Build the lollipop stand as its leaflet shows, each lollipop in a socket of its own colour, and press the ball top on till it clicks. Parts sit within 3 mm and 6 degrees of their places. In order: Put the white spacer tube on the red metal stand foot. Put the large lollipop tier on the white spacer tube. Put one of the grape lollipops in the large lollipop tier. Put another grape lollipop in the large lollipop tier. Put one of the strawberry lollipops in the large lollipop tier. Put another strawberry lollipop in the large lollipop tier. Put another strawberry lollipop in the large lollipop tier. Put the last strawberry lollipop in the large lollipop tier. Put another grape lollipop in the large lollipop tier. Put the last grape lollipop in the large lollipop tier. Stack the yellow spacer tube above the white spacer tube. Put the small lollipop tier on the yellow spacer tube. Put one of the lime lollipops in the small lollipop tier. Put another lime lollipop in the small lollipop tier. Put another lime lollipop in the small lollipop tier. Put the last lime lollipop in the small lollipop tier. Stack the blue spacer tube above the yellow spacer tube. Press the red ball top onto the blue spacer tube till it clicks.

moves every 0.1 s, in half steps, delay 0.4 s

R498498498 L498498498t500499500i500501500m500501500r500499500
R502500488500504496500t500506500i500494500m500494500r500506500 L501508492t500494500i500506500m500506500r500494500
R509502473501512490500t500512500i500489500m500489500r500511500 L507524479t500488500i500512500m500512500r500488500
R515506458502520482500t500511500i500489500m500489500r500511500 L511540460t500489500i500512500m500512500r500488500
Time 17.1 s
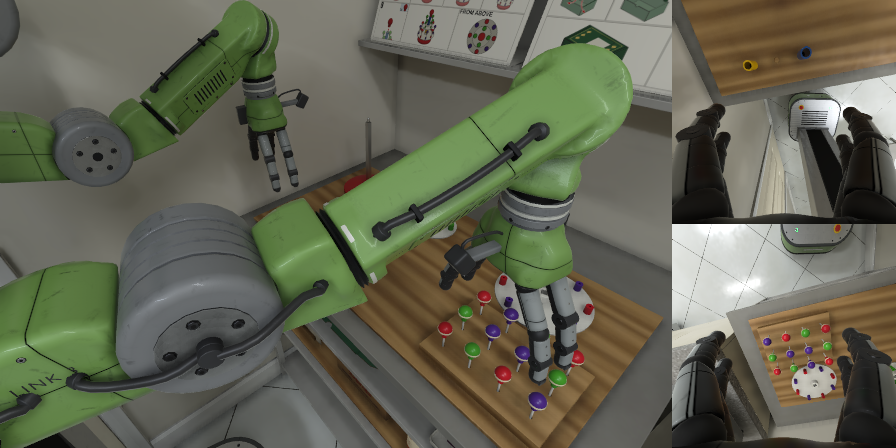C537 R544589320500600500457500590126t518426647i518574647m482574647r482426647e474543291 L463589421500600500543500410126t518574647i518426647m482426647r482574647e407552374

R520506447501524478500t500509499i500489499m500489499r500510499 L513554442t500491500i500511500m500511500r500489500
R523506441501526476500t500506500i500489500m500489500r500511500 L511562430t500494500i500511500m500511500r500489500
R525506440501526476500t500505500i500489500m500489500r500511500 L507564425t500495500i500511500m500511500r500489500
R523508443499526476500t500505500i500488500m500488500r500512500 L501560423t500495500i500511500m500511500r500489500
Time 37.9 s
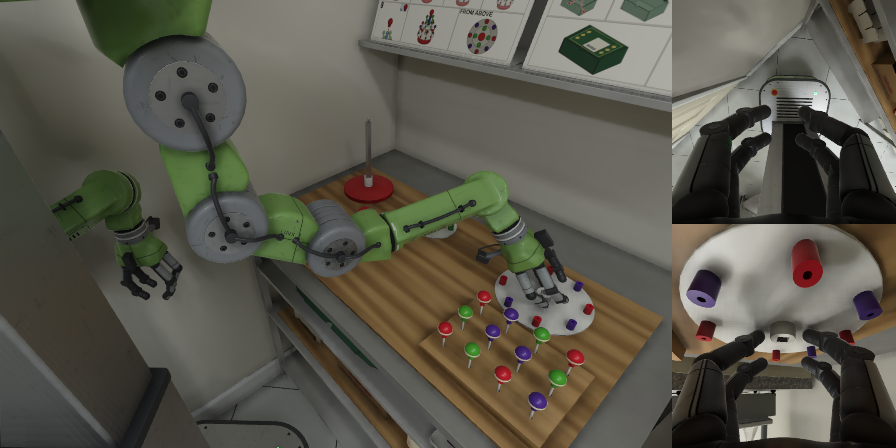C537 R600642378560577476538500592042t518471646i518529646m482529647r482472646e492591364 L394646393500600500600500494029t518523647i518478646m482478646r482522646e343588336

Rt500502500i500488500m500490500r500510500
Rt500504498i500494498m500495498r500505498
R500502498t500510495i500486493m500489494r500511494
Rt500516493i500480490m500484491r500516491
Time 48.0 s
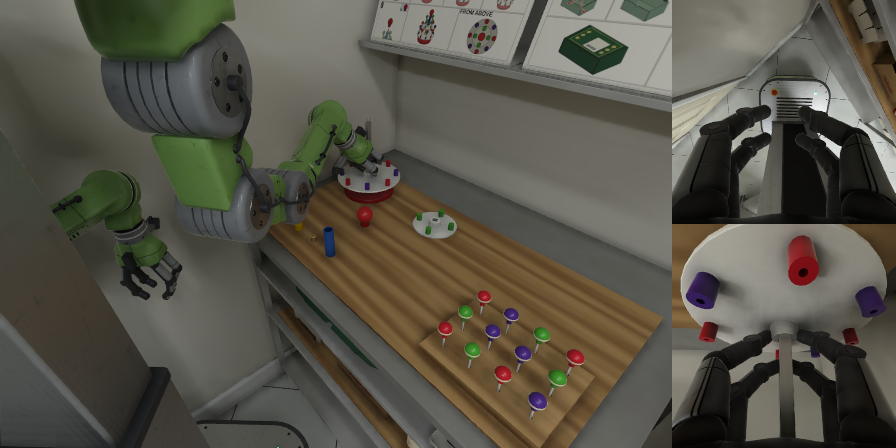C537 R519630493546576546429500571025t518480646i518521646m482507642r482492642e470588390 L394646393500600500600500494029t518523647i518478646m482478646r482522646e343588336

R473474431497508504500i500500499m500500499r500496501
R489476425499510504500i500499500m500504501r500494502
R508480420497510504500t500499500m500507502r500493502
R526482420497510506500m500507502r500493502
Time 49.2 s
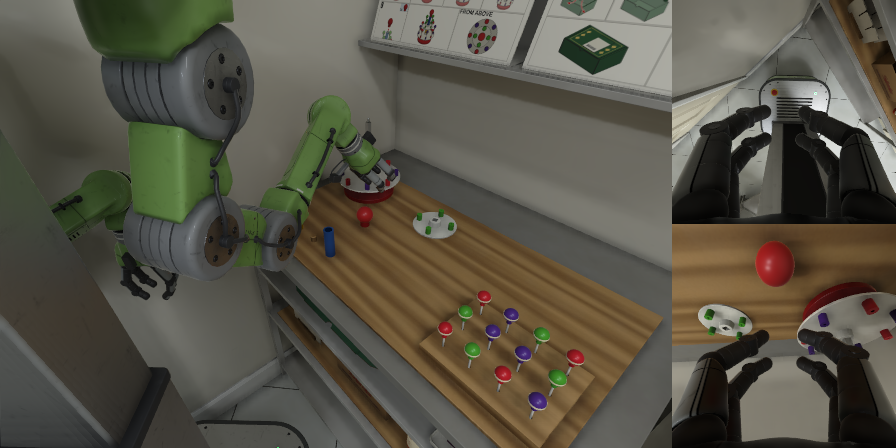C537 R523620455545582536441497581032t518476646i518524646m482523646r482477646e465591365 L394646393500600500600500494029t518523647i518478646m482478646r482522646e343588336

R566492417497514504500
R564492415497514504500
R559494410495512505500
R553494409495512505500
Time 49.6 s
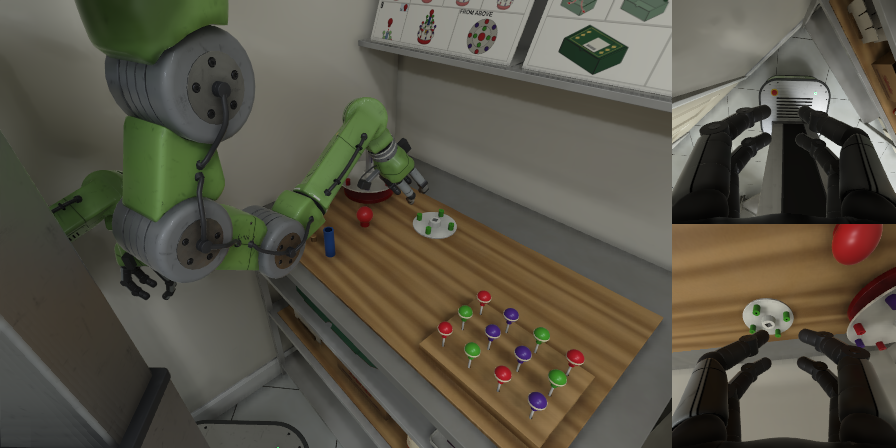C537 R540620439543585530448497586032t518476646i518524646m482524646r482476646e468591362 L394646393500600500600500494029t518523647i518478646m482478646r482522646e343588336

R547494406497512504500
R542494402497512506500
R538494401495514507500
R534494399495514505500
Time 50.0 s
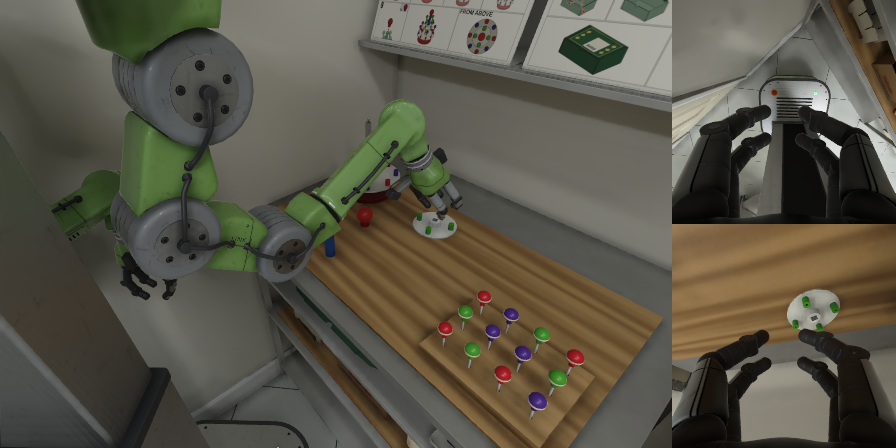C537 R554619420542588523456497590032t518476646i518524646m482524646r482476646e471590360 L394646393500600500600500494029t518523647i518478646m482478646r482522646e343588336

R528494398495512505500
R524494398495512507500
R524496398495512507500
R524500398497512506500
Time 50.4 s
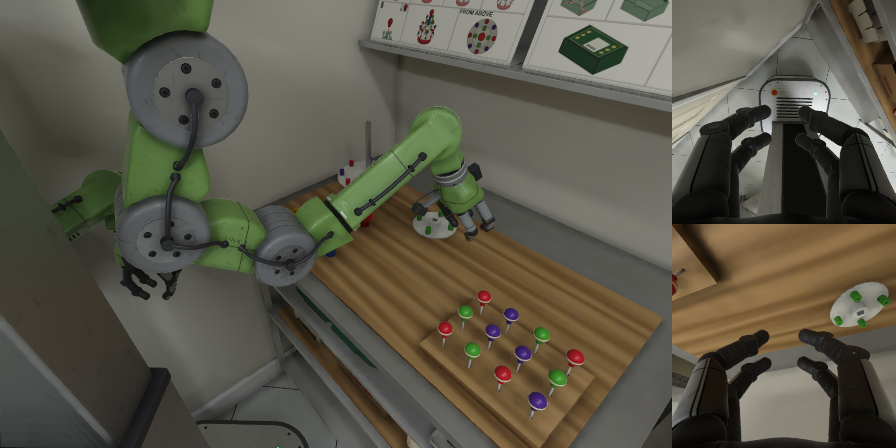C537 R563617400540590518465497593032t518476646i518524646m482524646r482476646e473589357 L394646393500600500600500494029t518523647i518478646m482478646r482523646e343588336

R522504401497512504500
R519508411495512505500
R514516434495510505500
R509518459496506502500
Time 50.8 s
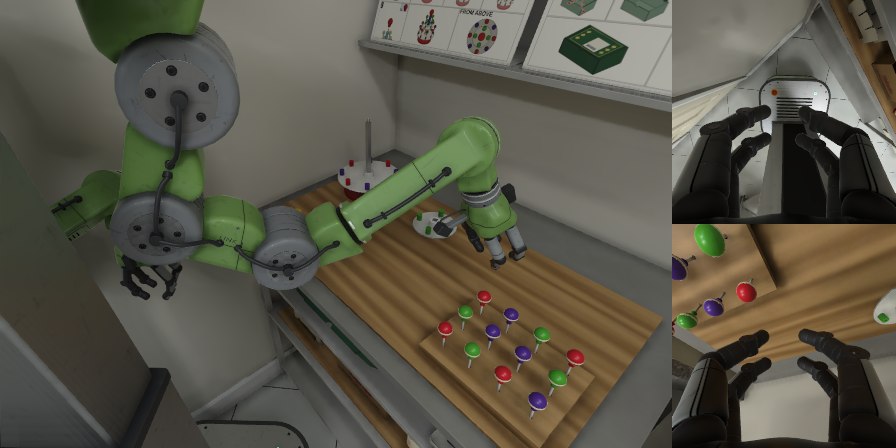C537 R569617377537592512473498596032t518476646i518524646m482524646r482476646e476587354 L394646393500600500600500494029t518523647i518478646m482478646r482522646e343588336

R503512479
hold
hold
hold
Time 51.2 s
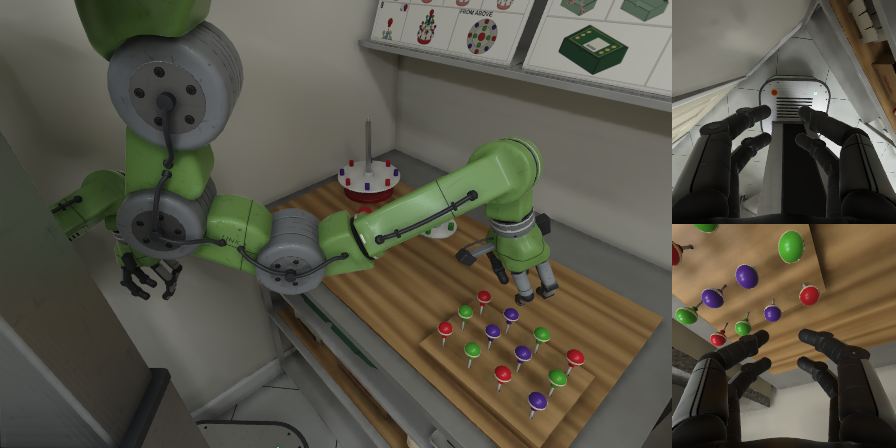C537 R573619359534594507481499598032t518476646i518524646m482524646r482476646e479586351 L394646393500600500600500494029t518523647i518478646m482478646r482522646e343588336

hold
hold
hold
hold
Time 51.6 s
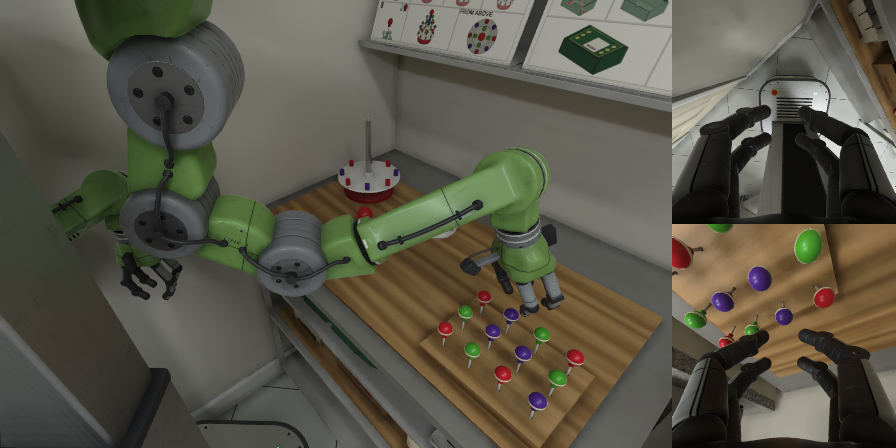C537 R574621356534594506482500598032t518476646i518524646m482524646r482476646e480587350 L394646393500600500600500494029t518523647i518478646m482478646r482522646e343588336

R498500502
hold
R498498500
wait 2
R498516500
R498534500
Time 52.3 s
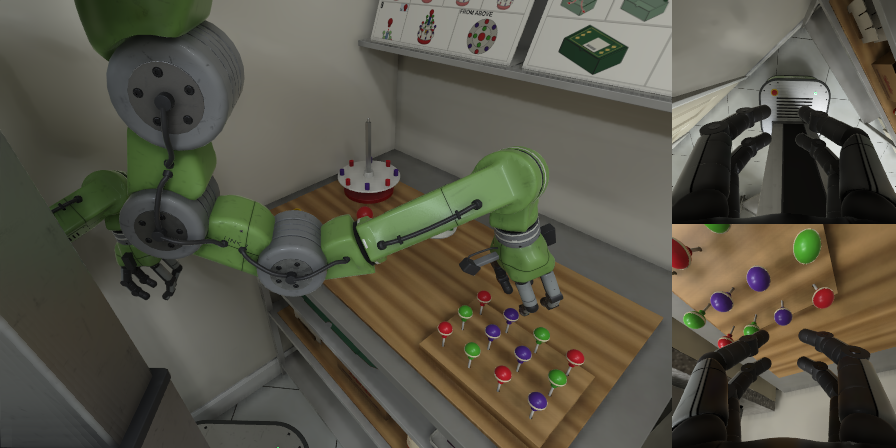C537 R574621356534594506482500598032t518476646i518524646m482524646r482476646e480587350 L394646393500600500600500494029t518523647i518478646m482478646r482523646e343588336

R498536500
R498530500
R498524500
R498518500
R498508498
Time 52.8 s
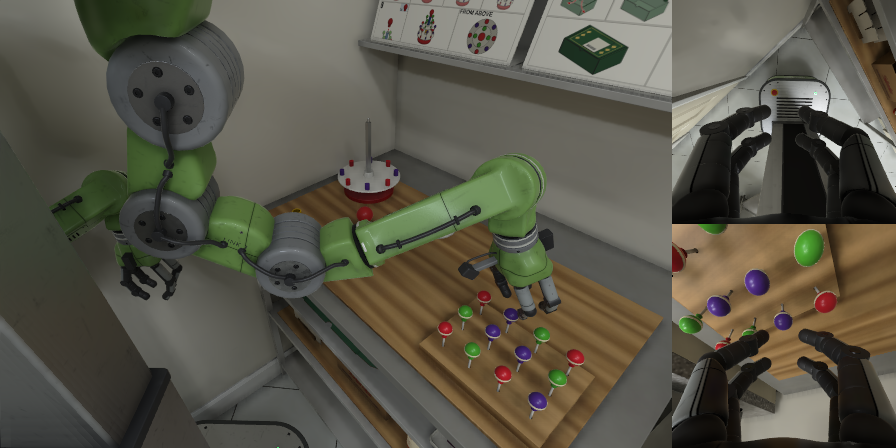C537 R574624356534594506482500598032t518476646i518524646m482524646r482476646e479588350 L394646393500600500600500494029t518523647i518478646m482478646r482523646e343588336

R498502498
hold
hold
hold
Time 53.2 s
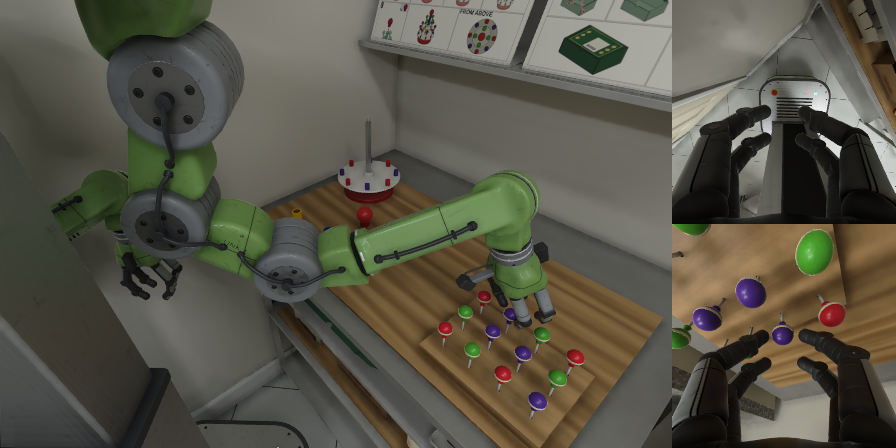C537 R574630357534594506482500598032t518476646i518524646m482524646r482476646e478590350 L394646393500600500600500494029t518523647i518478646m482478646r482522646e343588336

Rt500505500i500495500m500495500r500505500
Rt500511500i500489500m500489500r500511500
Rt500502499i500496499m500496499r500504499
Rt500504499i500493498m500493498r500507498
Rt500504498i500493497m500495498r500505498
Rt500507499i500493499m500494499r500506499
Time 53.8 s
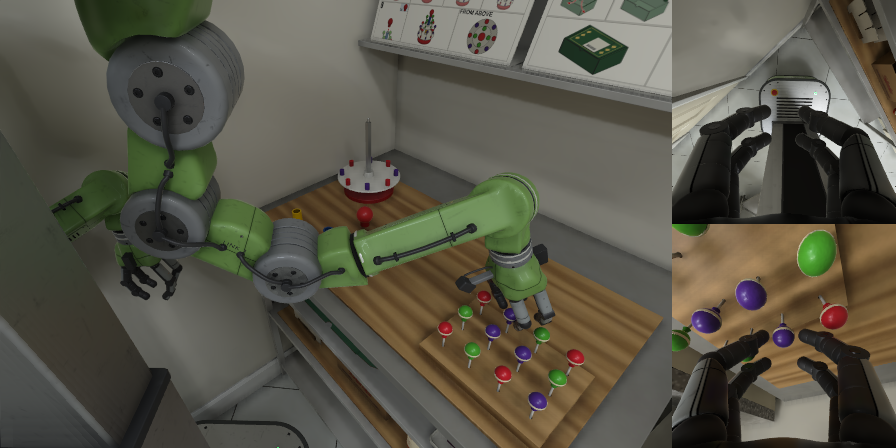C537 R574630356534594506482500598030t518477646i518524646m482523646r482477646e478590350 L394646393500600500600500494029t518523647i518478646m482478646r482522646e343588336

hold
R498496500t500505499
R498476500i500493498
R498456500
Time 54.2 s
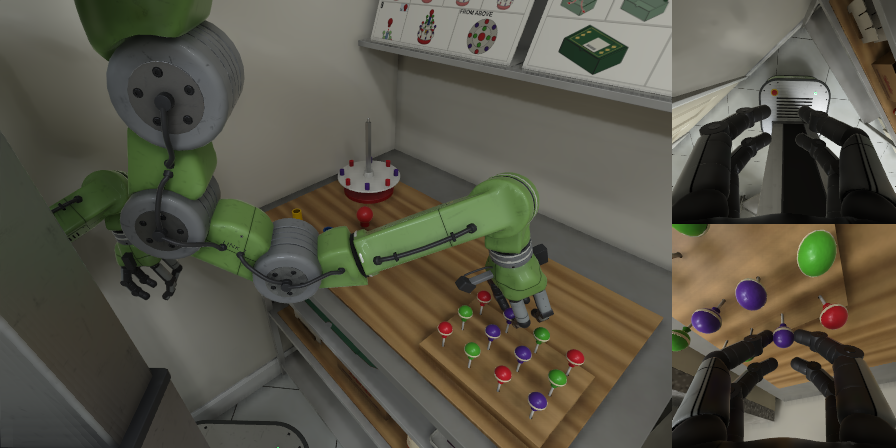C537 R574630356534594506482500598020t518482646i518518646m482514645r482486645e478590350 L394646393500600500600500494029t518523647i518478646m482478646r482523646e343588336

R498446500
R497446506
R494448531500496500500
R487452558500490500500
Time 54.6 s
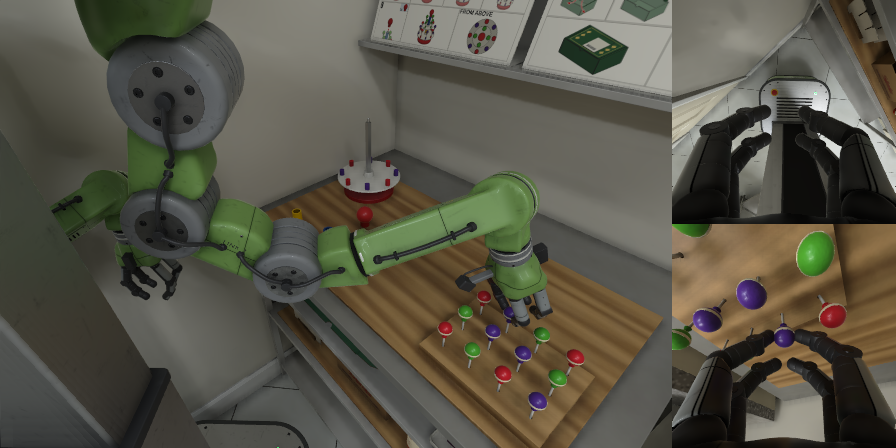C537 R574629356534594506482500598019t518483647i518518647m482511644r482489644e478590350 L394646393500600500600500494029t518523647i518478646m482478646r482522646e343588336

R482460583500488502500
R480468599500486502500
R479474605500486500500
R479478605502486500500
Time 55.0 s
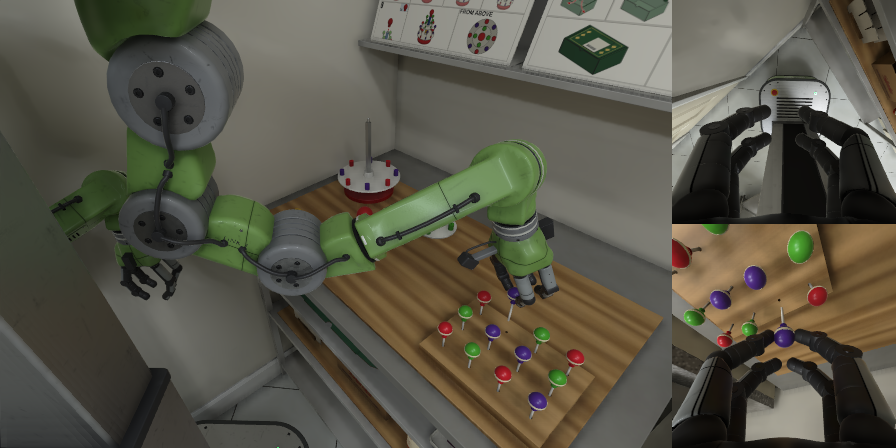C537 R573617359534594507481500598019t518483647i518518647m482510644r482489644e480586351 L394646393500600500600500494029t518523647i518478646m482478646r482522646e343588336

R479480605502486500500
R477480604502486500500
R477480606502486500500e512482535
R479482605500486502500e515480536
